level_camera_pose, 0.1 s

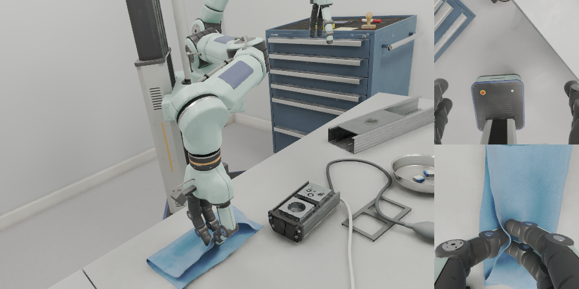R -68 477 567, -4 100 4, -68 -5 73, 0, tips 0 -9 177, 15 6 179, -15 5 179. L 386 246 1403, 0 100 0, 2 0 -100, 152, tips 0 92 177, 15 -91 178, -15 -91 178. Camera 1273, -6 43 90, 99 13 0
R483619392496600504432495573000t500500500i500500500m500500500 L597561601500600500502500400152t500500500i500500500m500500500

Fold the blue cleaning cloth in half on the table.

R484619391496600504432495573014t500484499i500518499m500518499
